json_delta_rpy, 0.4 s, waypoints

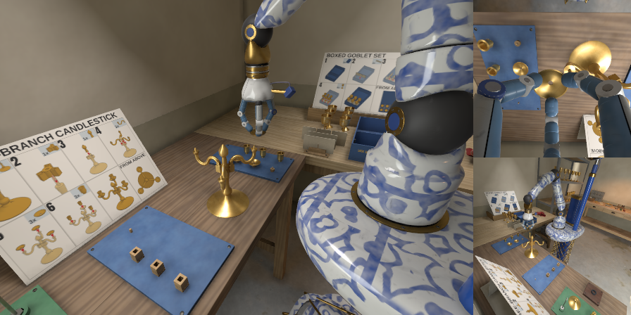R 428 -47 1015, 1 -2 -100, 33 94 -1, 30, tips 0 -22 146, 19 11 146, -22 12 146. Base. Camera 65 452 1274, 58 -64 -50, -76 -65 -5

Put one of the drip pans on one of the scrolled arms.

{"arm": {"position": {"x": -8.8, "y": 161.8, "z": 12.0}, "rotation": {"roll": 0.5, "pitch": 0.0, "yaw": 0.0}, "grip": 0.11, "thumb": {"thumb_x": 0.0, "thumb_y": 6.0, "thumb_z": -2.0}, "index": {"index_x": -9.0, "index_y": -5.0, "index_z": -4.0}, "middle": {"middle_x": 9.0, "middle_y": -4.0, "middle_z": -3.0}}, "base": {"forward": 0.0, "left": -0.1, "turn_left": 0.0}}
